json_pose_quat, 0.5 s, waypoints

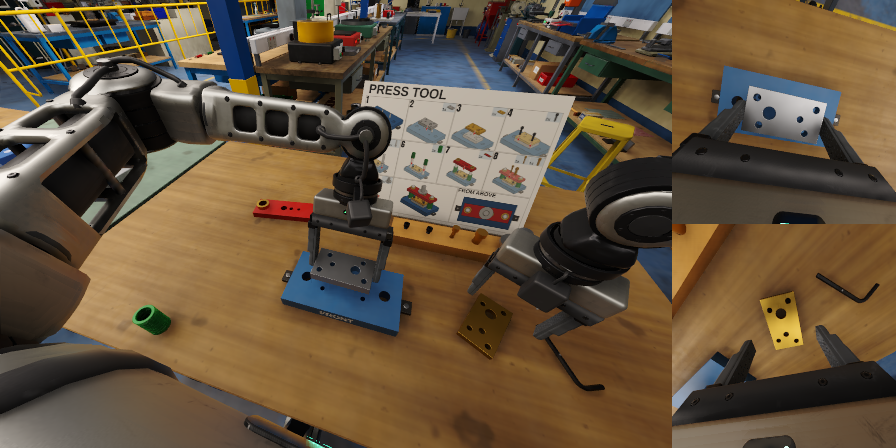R 340 -174 74, 0 0 -100, -44 -90 0, 85. L 324 81 87, -35 -1 -94, -4 100 1, 100. Base. Head 19 46. Camera 117 26 408, 66 22 -72, 32 -95 0
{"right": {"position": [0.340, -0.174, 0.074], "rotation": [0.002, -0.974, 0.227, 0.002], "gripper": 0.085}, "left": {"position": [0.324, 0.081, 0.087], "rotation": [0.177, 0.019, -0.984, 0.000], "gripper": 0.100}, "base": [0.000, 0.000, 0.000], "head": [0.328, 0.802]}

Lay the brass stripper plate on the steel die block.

{"right": {"rotation": [0.002, -0.974, 0.227, 0.001]}, "left": {"position": [0.324, 0.079, 0.082], "rotation": [0.179, 0.026, -0.983, 0.003], "gripper": 0.089}, "head": [0.330, 0.799]}
